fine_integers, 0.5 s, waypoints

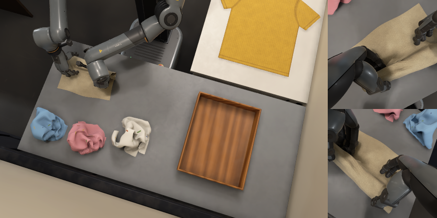R 475 -204 49, -44 15 -89, 90 10 -42, 67, tips 16 5 124, 27 88 124, 6 89 125, -16 89 121. L 479 -66 42, -69 -21 -69, -71 2 70, 32, tips 17 -23 124, 26 -71 125, 6 -71 124, -14 -68 121. Base. Camera 783 347 1165, -19 -6 -98, -30 95 0
47473,-20404,4865,-18343,-19696,2664,6692,1645,488,12371,2731,8777,12438,560,8883,12457,-1634,8887,12132,47922,-6564,4170,17517,-16352,-5037,3181,1692,-2288,12378,2573,-7135,12507,560,-7103,12438,-1444,-6775,12091,0,0,0

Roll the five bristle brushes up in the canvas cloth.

46136,-20390,4314,-19740,-21736,-342,6663,1661,482,12368,2719,8797,12437,560,8961,12456,-1591,8909,12131,47846,-6546,4178,17518,-16355,-5033,3130,1684,-2386,12367,2582,-7115,12492,560,-7132,12429,-1435,-6772,12086,-25,0,5
